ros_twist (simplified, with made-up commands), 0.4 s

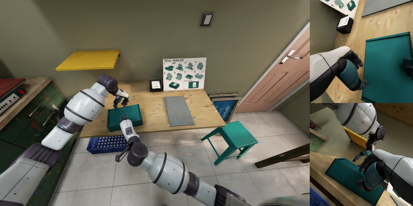R 556 160 878, 67 21 -71, 67 23 71, 34, tips 21 30 153, 30 86 155, 6 84 154. L 717 222 892, -11 37 -92, -72 61 33, 53, tips 21 -21 153, 29 -95 154, 6 -95 154. Base. Head -4 47. Camera 170 -5 1488, 68 -5 -73, -7 -100 0

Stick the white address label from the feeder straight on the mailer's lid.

right_twist: {linear: {x: 0.049, y: -0.124, z: 0.097}, angular: {x: 0.01, y: -0.06, z: -0.06}}
right_gripper: {position: 0.036}
right_thumb: {thumb_x: 0.000, thumb_y: 0.000, thumb_z: 0.000}
right_index: {index_x: 0.000, index_y: 0.000, index_z: 0.000}
right_middle: {middle_x: 0.000, middle_y: 0.004, middle_z: 0.003}
left_twist: {linear: {x: -0.012, y: 0.017, z: 0.045}, angular: {x: -0.26, y: -0.02, z: -0.27}}
left_gripper: {position: 0.036}
left_thumb: {thumb_x: 0.003, thumb_y: -0.023, thumb_z: -0.004}
left_index: {index_x: 0.000, index_y: 0.019, index_z: -0.002}
left_middle: {middle_x: 0.000, middle_y: 0.015, middle_z: -0.002}
cmd_vel: {linear: {x: 0.000, y: 0.000}, angular: {z: 0.000}}
head: {pan: 0.00, tilt: 0.00}
